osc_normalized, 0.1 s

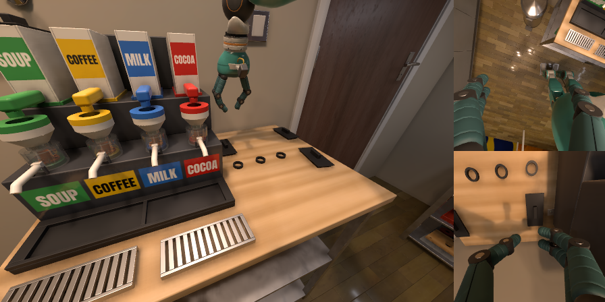R 554 -364 161, 17 -6 -98, 33 94 0, 27, tips 0 -23 146, 12 22 146, -12 22 147. L 265 339 362, 0 0 -100, 0 -100 0, 126, tips 0 75 145, 12 -74 147, -12 -74 147. Base. Head -38 31. Camera 179 -55 286, 67 -52 -52, -61 -79 0

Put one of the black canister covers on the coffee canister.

[0.019, 0.019, -0.118, 0.001, 0.003, -0.007, 0.56, 0.000, 0.000, 0.000, 0.000, 0.000, 0.000, 0.000, 0.000, 0.000, 0.000, 0.000, 0.000, 0.000, 0.000, 0.000, -1.00, 0.000, 0.000, 0.000, 0.000, 0.000, 0.000, 0.000, 0.000, 0.000, 0.000, 0.000, 0.000, 0.000, 0.000]
